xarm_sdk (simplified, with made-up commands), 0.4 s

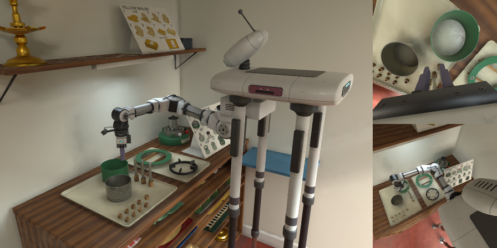R 639 379 1017, 4 1 -100, 74 -67 3, 25. Base. Camera -401 1225 1613, 57 -76 -31, -80 -59 -2
arm.set_servo_cartesian([638.5, 378.6, 1016.6, 178.5, -2.1, 47.9])
arm.set_gripper_position(191)
base.move(0.0, 0.0, 0.0)

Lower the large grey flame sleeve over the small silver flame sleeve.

arm.set_servo_cartesian([623.0, 433.2, 977.6, 179.4, -0.8, 51.3])
base.move(-0.2, 0.1, 0.0)
